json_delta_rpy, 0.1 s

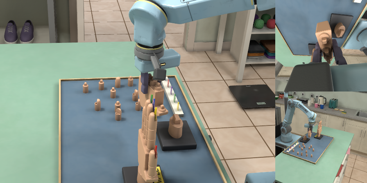R 492 -109 162, 0 0 -100, -95 -30 0, 25. Camera 676 782 688, -15 -85 -51, -99 15 5

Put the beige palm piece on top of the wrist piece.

{"arm": {"position": {"x": -13.5, "y": 2.1, "z": -0.4}, "rotation": {"roll": 0.0, "pitch": 0.2, "yaw": -3.4}, "grip": 0.00}}
